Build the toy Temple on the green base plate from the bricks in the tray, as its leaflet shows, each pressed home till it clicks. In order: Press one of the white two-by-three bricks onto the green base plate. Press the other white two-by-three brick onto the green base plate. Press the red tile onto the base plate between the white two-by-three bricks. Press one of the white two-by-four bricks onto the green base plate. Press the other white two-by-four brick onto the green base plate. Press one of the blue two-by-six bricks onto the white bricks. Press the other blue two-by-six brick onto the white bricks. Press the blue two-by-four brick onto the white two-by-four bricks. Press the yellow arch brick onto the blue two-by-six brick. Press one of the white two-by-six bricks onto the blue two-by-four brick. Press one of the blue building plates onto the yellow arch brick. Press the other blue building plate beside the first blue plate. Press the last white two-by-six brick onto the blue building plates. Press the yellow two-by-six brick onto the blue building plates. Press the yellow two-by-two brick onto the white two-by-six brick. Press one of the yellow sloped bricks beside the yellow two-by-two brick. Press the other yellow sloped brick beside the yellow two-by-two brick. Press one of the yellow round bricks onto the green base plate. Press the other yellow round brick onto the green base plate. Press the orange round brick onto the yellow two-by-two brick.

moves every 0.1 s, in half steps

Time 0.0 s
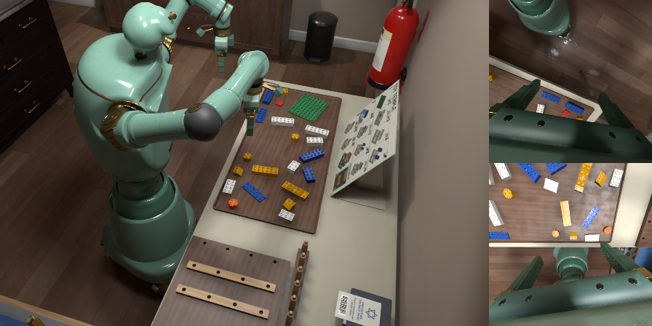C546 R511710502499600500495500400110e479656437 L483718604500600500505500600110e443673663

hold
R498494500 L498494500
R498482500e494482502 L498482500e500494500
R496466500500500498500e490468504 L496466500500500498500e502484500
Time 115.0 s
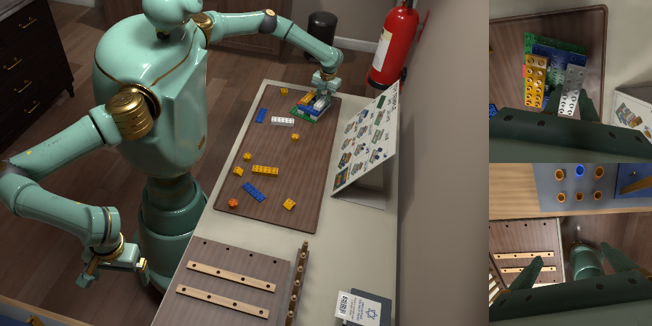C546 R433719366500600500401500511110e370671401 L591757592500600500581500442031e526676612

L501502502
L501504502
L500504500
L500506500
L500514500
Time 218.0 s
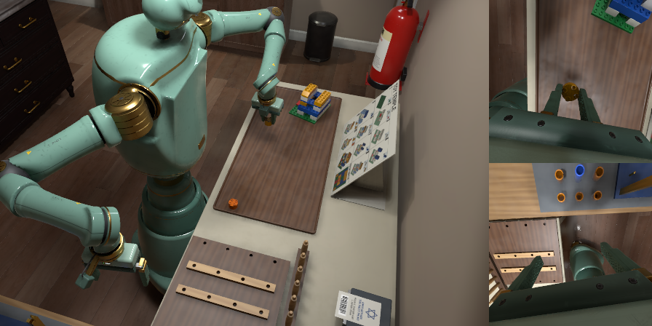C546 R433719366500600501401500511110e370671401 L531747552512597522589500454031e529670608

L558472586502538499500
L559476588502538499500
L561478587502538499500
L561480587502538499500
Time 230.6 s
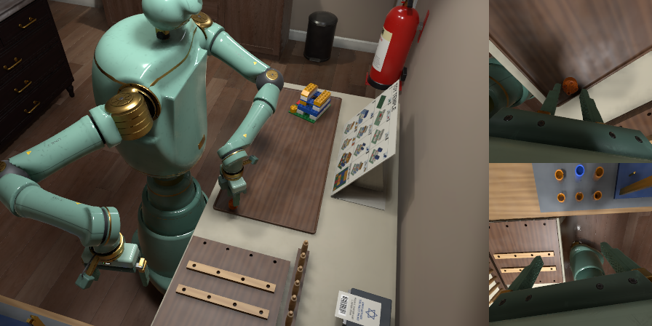C546 R433719366500600500401500511110e370671401 L496763462500600500542500409037e526686525

L499528502
L500522500
L500516500
hold
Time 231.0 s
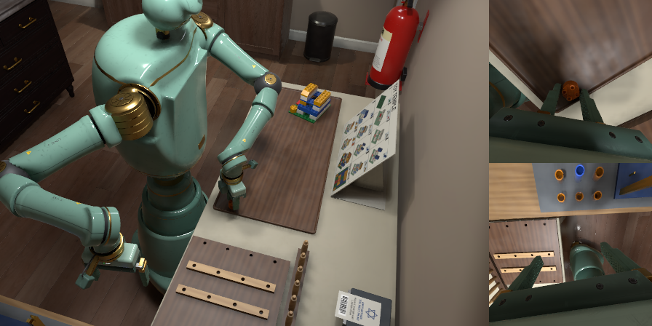C546 R433719366500600500401500511110e370671401 L496768462500600500542500409037e525689525

hold
hold
L501500502500500500463
hold
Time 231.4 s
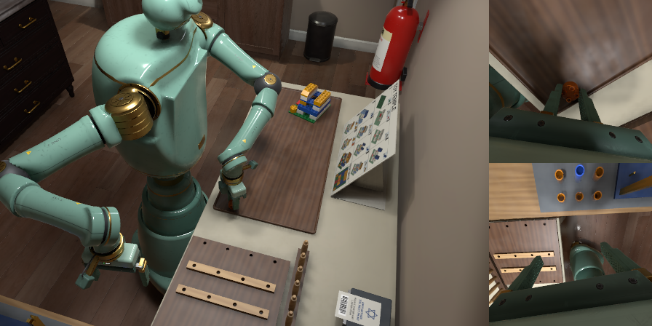C546 R433719366500600500401500511110e370671401 L496769463500600500542500409031e525689525

hold
hold
L500492500
L500476500
L508464514500496500500
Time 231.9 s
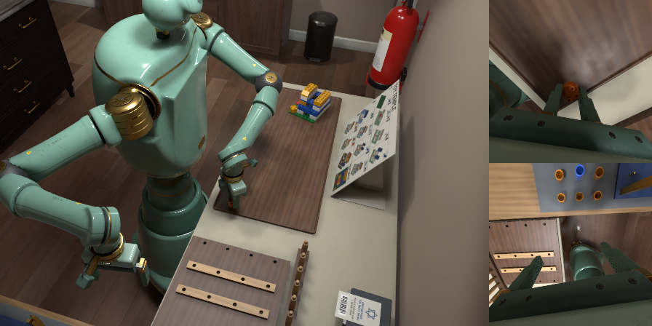C546 R433719366500600501401500511110e370671401 L496765463500600500542500409031e526688525

L521458538500488500500
L536462563500480500500
L547472581500476500500
L552478592502476501500
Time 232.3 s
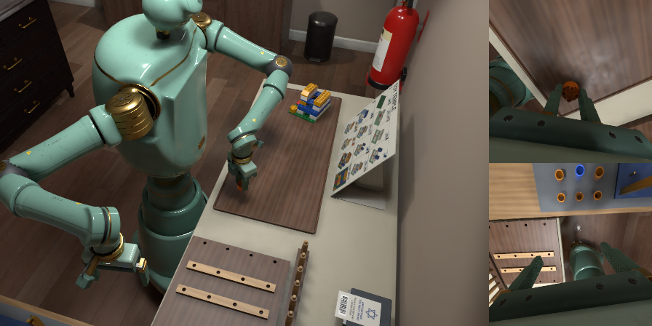C546 R433719366500600501401500511110e370671401 L505758477500600499556499417031e534681537

L554480593502476501500
L554482593502474499500
L555482595500474500500
L553480596501474502500
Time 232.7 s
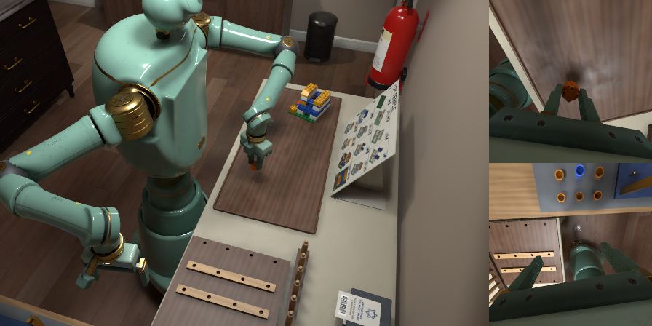C546 R433719366500600501401500511110e370671401 L517754498500600499570499429031e541675559

L553480596502476501500
L553482596502476499500
L554482593502474499500
L554482593502474499500
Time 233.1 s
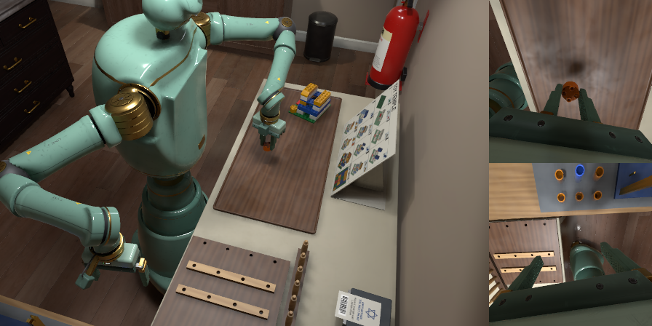C546 R433719366501600501401500511110e370671401 L529750518500600500583500444031e540669583

L553482596501474502500
L553482596501474502500
L554482593502476499500
L554480593502476499500
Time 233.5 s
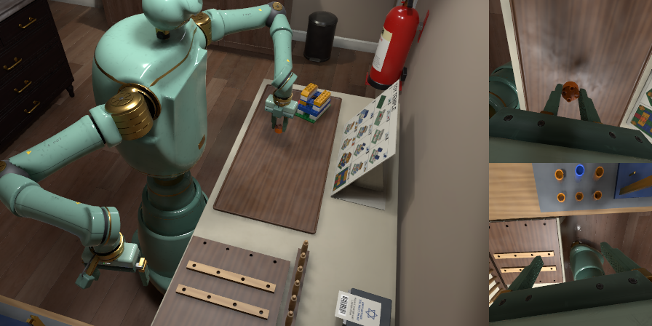C546 R433719366500600501401500511110e370671401 L540746538500600500592500460031e532665604

L552480594502474499500
L552482594502474499500
L554482593500474500500
L552480592500476500500
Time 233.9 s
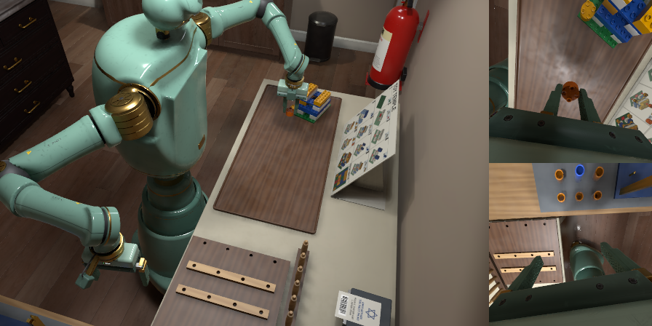C546 R433719366500600501401500511110e370671401 L552741559500600499598500479031e521663619

L552480592502476499500
L552482594502474499500
L554482593500474500500
L554482591500476500500
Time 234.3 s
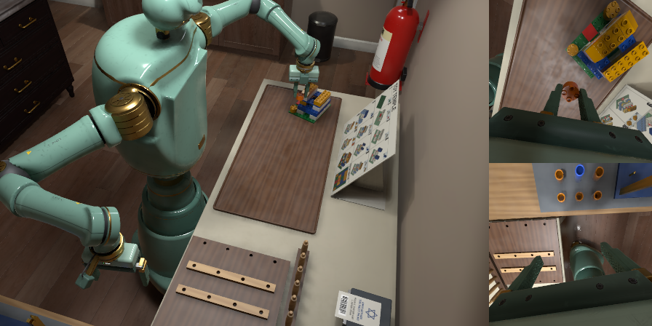C546 R433719366500600500401500511110e370671401 L564737579500600499600500498031e513662626

L552486592502476499500
L551492588502476499500
L547498581502478499500
L535508561502484499500
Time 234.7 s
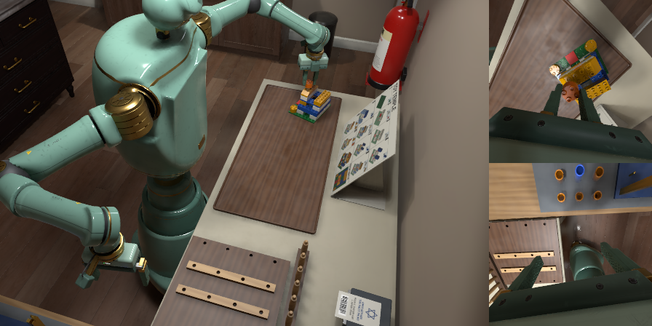C546 R433719366500600500401500511110e370671401 L575736598499600500599501515031e511663628

L520518536501488498500
L511518518
hold
L500500500500500500500
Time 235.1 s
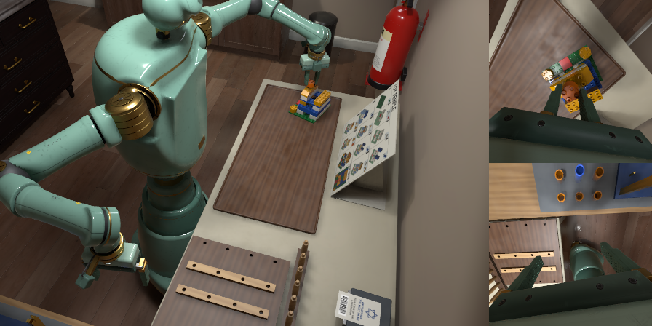C546 R433719366500600500401500511110e370671401 L577739601500600500598500519031e512664627

L499500498
hold
L500502500500502500500
L501506504500504500500
L502508506500506500500
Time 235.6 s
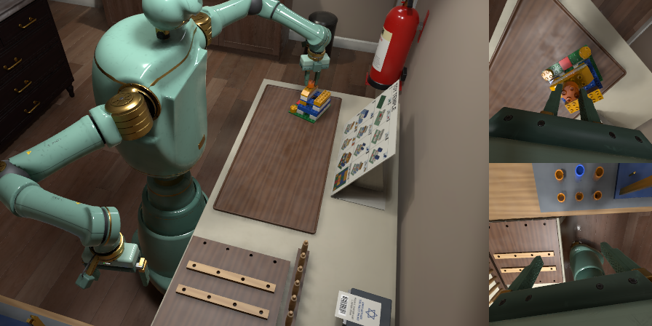C546 R433719366500600500401500511110e370671401 L577740601500600500598500518031e512664627

L501506502
L500504500
hold
L498502501
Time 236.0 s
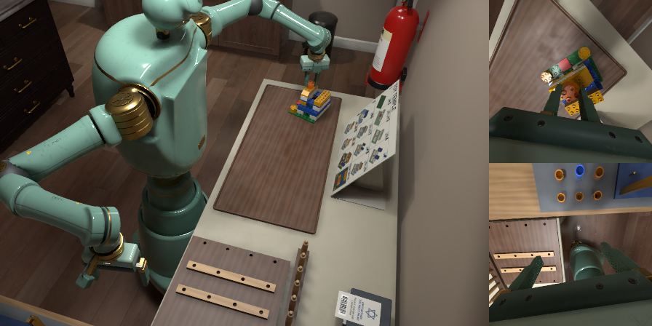C546 R433719366500600500401500511110e370671401 L577741602500600500599500516031e513664627

L498504501
L500508500
L500512500
L498514501
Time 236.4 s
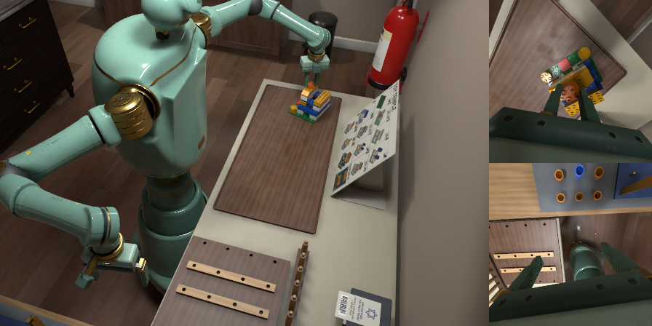C546 R433719366500600501401500511110e370671401 L577742602500600500599500516031e513665627

L498516501
L498514501
hold
L498510501
L498504501
